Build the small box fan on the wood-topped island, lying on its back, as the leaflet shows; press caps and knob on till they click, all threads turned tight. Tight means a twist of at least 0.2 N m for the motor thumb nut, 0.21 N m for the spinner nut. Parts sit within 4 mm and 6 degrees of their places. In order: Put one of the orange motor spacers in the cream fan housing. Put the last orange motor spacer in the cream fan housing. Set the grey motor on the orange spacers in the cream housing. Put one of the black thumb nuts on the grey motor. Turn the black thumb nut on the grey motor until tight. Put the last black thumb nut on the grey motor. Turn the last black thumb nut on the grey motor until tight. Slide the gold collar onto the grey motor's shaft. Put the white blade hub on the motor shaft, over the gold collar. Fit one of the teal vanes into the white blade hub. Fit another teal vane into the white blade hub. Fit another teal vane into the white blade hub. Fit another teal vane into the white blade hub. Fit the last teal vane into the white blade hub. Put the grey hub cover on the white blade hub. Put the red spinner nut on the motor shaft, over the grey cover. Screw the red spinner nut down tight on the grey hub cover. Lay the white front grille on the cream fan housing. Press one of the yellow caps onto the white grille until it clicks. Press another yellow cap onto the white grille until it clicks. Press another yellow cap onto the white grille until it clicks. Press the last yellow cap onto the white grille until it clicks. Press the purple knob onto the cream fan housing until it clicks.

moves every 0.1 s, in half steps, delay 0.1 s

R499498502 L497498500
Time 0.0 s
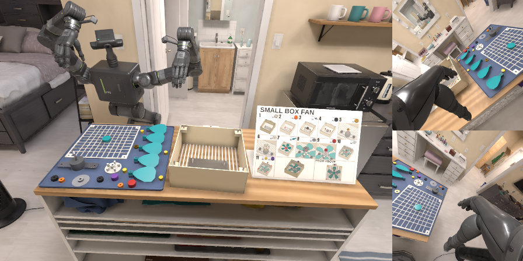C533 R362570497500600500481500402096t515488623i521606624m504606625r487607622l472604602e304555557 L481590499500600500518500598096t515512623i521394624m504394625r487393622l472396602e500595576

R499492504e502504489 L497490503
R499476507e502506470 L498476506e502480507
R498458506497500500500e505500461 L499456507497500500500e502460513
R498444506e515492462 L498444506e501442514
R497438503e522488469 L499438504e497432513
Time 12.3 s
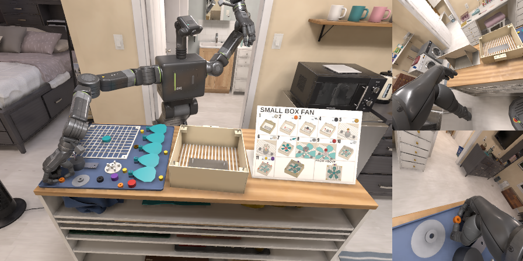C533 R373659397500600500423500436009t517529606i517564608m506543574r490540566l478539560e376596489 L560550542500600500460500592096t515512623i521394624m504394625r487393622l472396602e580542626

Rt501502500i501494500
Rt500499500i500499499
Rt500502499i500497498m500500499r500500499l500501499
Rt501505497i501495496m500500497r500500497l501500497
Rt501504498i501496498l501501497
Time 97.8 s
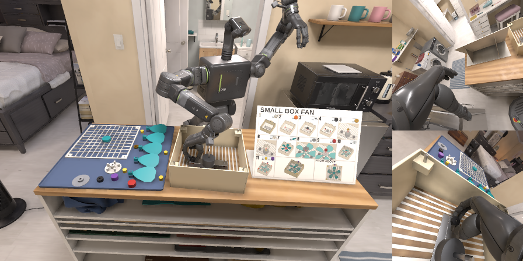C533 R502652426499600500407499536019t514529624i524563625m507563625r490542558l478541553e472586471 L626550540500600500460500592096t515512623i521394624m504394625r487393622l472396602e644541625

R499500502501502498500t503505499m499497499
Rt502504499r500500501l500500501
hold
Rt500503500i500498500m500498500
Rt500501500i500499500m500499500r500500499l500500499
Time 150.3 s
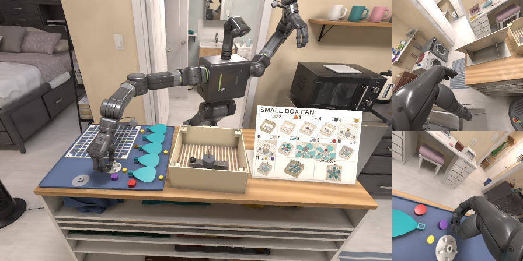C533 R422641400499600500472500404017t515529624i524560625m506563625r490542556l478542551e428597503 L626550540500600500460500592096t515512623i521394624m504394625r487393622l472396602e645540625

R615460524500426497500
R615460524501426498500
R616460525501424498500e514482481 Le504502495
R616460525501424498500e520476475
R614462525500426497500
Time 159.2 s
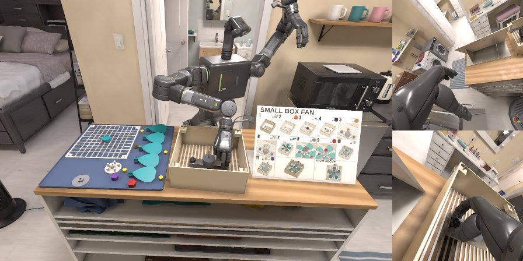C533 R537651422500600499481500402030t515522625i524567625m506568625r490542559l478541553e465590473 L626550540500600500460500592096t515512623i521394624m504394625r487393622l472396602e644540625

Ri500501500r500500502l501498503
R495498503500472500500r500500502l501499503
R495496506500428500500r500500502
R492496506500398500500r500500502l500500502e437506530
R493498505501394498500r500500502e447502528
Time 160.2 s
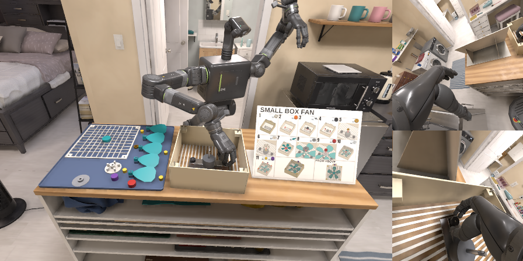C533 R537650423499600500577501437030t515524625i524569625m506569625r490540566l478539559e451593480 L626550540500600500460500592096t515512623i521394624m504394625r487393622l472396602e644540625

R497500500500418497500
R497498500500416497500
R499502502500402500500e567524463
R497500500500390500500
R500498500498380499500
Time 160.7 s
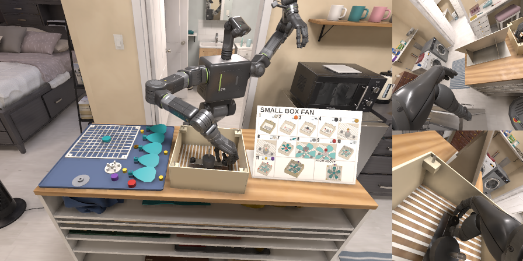C533 R536650422499600500600501505030t515524625i524569625m506569625r490540566l478539559e462598474 L626550540500600500460500592096t515512623i521394624m504394625r487393622l472396602e644540625

R499500502498376499500e641510451
R499502502500374500500
R499504502499376502500
R499502504502412501500
R498502506500456503500
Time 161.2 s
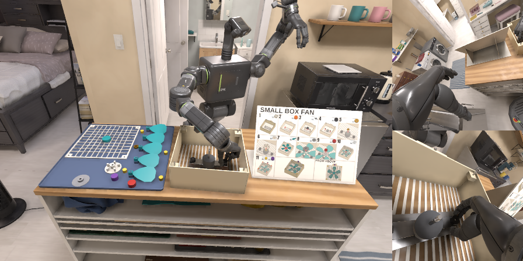C533 R537651422501600500557500582030t515524625i524569625m506569625r490540566l478539559e488600467 L626550540500600500460500592096t515512623i521394624m504394625r487393622l472396602e644541625

hold
R492500503
hold
hold
hold
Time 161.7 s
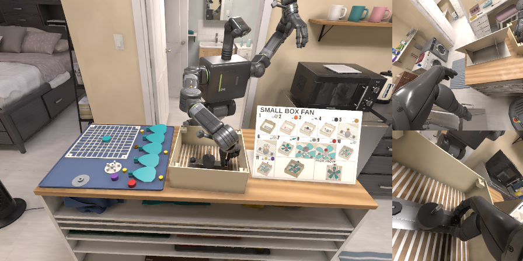C533 R536651422500600500541500591030t515524625i524569625m506569625r490540566l478539559e496600466 L626550540500600500460500592096t515512623i521394624m504394625r487393622l472396602e644540625

R498500506
R498500506
hold
hold
hold
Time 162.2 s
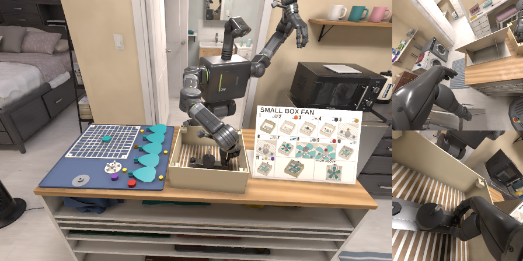C533 R537651422500600500541500591030t515524625i524569625m506569625r490540566l478539559e495600466 L626550540500600500460500592096t515512623i521394624m504394625r487393622l472396602e644540625

Rt500505500i500496500m500496500
R496500507t500506500
Ri500496500m500495500
R496498505500508500500t500505500i500496500m500495500
R497500503500546500500t500500499i500496500m500495500e458496503
R496500502500588500500i500501500m500498500
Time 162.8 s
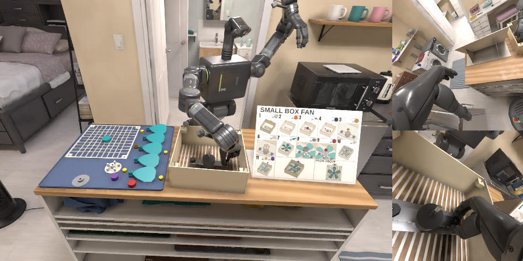C533 R537651422500600500544500590020t515529625i524564626m506563625r490540566l478539559e494600466 L626550540500600500460500592096t515512623i521394624m504394625r487393622l472396602e644540625

R495500503501618498500t501506498i500499499r500500499
R495500503500626497500t502510498i499497499m500498499r500500497l501501498e365494533
R495500503500624497500
R496498505500622497500m500497498r500500497l501501497
R498498506500608497500t502507499m500496498r500500497e430468534
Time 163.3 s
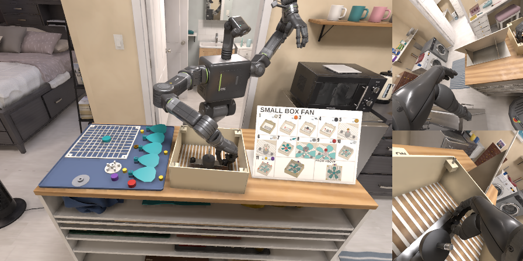C533 R536651422499600500600501507018t514530624i523565625m506563625r490540563l479540557e460598475 L626550540500600500460500592096t515512623i521394624m504394625r487393622l472396602e645540625

R498500506500596497500r500500497l500500498
R498500506500586500500r500500497l500500498
R499500504500582500500
R499500504500580500500t503507498r500501498l500501498
R498500506498578499500
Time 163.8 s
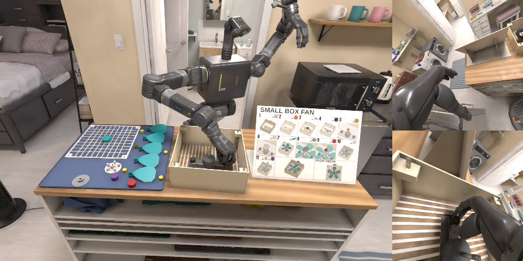C533 R536651423499600501583501444019t513530624i523564625m506563625r490540560l479540554e452591480 L626550540500600500460500592096t515512623i521394624m504394625r487393622l472396602e644540625

R500500506498584499500e518504489 Le508504494
R499500504500592500500i500496499r500501499l500501499e530532478
R500500503500602500500
R500500503499612502500
R500500503499608502500
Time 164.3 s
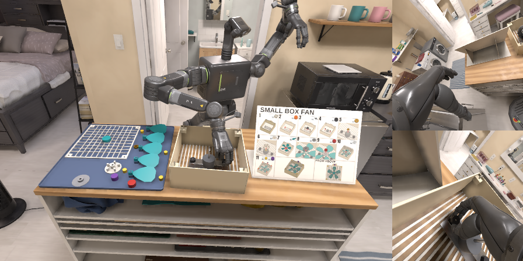C533 R536651423501600501522501402018t514531624i524565625m506564625r490542558l478542552e454593478 L626550540500600500460500592096t515512623i521394624m504394625r487393622l472396602e645541625

R500498503499570502500
hold
R499500502499506502500t503506499i499495499
hold
hold
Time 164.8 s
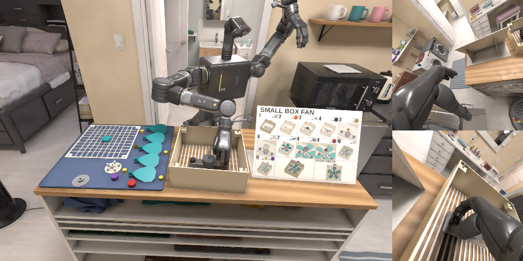C533 R536651423500600500481500402018t515530624i524565625m506563625r490542558l478542552e464592473 L626550540500600500460500592096t515512623i521394624m504394625r487393622l472396602e645540625

Ri499496499
Rt501503499i500498499m500498499
Rt500499500i500501500m500501500
R499498502
Rt500498500i500502500m500502500
Rt500498500i500502500m500502500
Rt500496500i500503500m500503500
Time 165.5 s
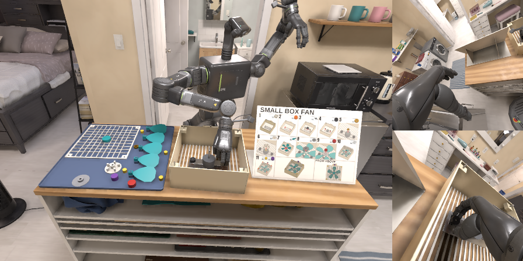C533 R537651423500600500482500402023t514528624i524567626m506566625r490542558l478542552e464592473 L626550540500600500460500592096t515512623i521394624m504394625r487393622l472396602e645541625

hold
Rm500502500r500500502l500499502
Rt501499500
Rr500497504l501498503
Rr500497504l500499502
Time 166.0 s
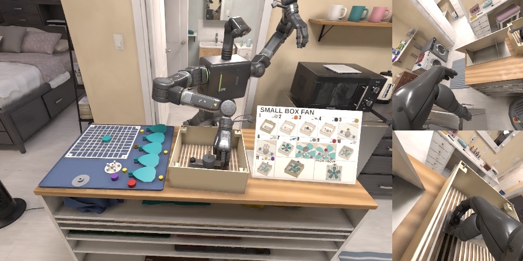C533 R537651423500600500482500402029t515525624i524569626m506569626r490542560l478541554e464592473 L626550540500600500460500592096t515512623i521394624m504394625r487393622l472396602e645540625

hold
R497498500501468498500r500500502l500500502
R497496500501422498500
R496496502500396500500r500500502e440508529
R495496503498396499500r500500502l500500502e453500526
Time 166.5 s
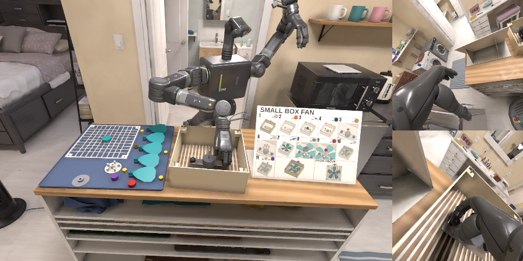C533 R537651423500600501512501401029t515525624i524569626m506569626r490539564l478540557e460593475 L626550540500600500460500592096t515512623i521394624m504394625r487393622l472396602e645540625

R496498502500404497500r500501501
R497500500500410497500r500501501
R498500499500414497500l501500501
R498498499500414497500
R497498500500416497500e524506484
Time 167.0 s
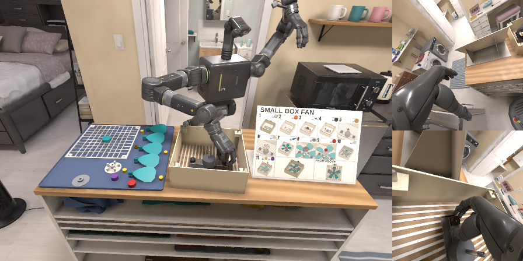C533 R537651423500600501582501443029t515525624i524569626m506569626r490540566l479539559e451596480 L626550540500600500460500592096t515512623i521394624m504394625r487393622l472396602e645540625

R497498500498414499500
R497498500498410499500
R499502502498400499500
R497500500498388499500e593520454
R497500500498380499500
